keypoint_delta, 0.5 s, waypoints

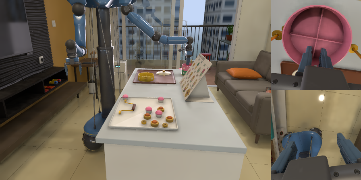R -488 404 1536, 1 100 -5, -98 0 -18, 94. L 513 426 1960, 0 100 0, -12 0 -99, 20. Base. Camera 1361, 0 34 94, 100 1 0

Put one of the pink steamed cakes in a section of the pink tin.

R500500500 L427455378507500470491500529 B500500500
